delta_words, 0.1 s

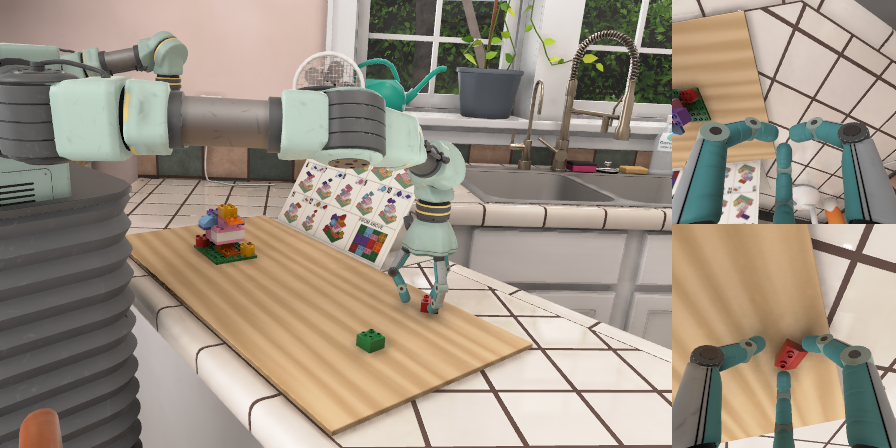R 180 411 948, 0 100 0, 98 0 -22, 49, tips 0 -32 146, 28 16 146, -28 16 146. L -401 249 1420, 0 100 0, -86 0 51, 15, tips 0 15 132, 13 -8 133, -14 -8 133. Base. Camera 442, 1 28 96, 100 -5 0

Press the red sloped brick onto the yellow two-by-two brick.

R right 0 close 4t500503500i497498500m503499500 L right 0 close 1t500500500i500499500m499499500 B500500500
